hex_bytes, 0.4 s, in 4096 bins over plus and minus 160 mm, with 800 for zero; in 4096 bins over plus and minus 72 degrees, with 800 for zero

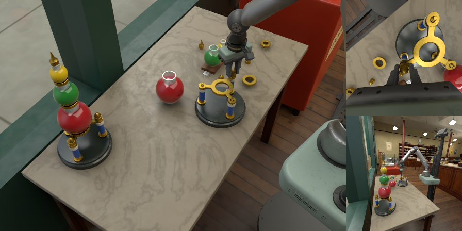R 193 947 990, 0 100 0, -88 0 -47, 24. Base. Camera 1085, -2 77 64, 100 3 0

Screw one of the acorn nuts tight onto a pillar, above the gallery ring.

7FB8057FF7FD804CD6FFF800800800
